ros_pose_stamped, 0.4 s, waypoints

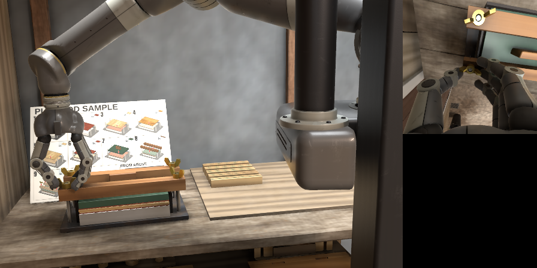R 334 667 952, -1 -1 -100, 32 -95 0, 36, tips 0 -27 176, 30 23 178, 0 32 180, -30 23 178. Base. Camera -627 273 1265, 98 6 -21, 5 -100 -3
pose: {position: {x: 0.3338, y: 0.6672, z: 0.9517}, orientation: {x: 0.987, y: 0.160, z: -0.004, w: 0.002}}
gripper: {position: 0.0363}
thumb: {thumb_x: 0.0000, thumb_y: -0.0272, thumb_z: 0.1764}
index: {index_x: 0.0303, index_y: 0.0232, index_z: 0.1784}
middle: {middle_x: 0.0000, middle_y: 0.0324, middle_z: 0.1800}
ring: {ring_x: -0.0303, ring_y: 0.0229, ring_z: 0.1782}
base: {forward: 0.0000, left: 0.0000, turn_left: 0.000}

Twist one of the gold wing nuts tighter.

pose: {position: {x: 0.3394, y: 0.6704, z: 0.9596}, orientation: {x: 0.976, y: 0.219, z: 0.001, w: -0.002}}
gripper: {position: 0.0221}
thumb: {thumb_x: 0.0000, thumb_y: -0.0282, thumb_z: 0.1744}
index: {index_x: 0.0303, index_y: 0.0282, index_z: 0.1784}
middle: {middle_x: 0.0000, middle_y: 0.0155, middle_z: 0.1732}
ring: {ring_x: -0.0303, ring_y: 0.0289, ring_z: 0.1782}
base: {forward: 0.0001, left: 0.0000, turn_left: -0.001}
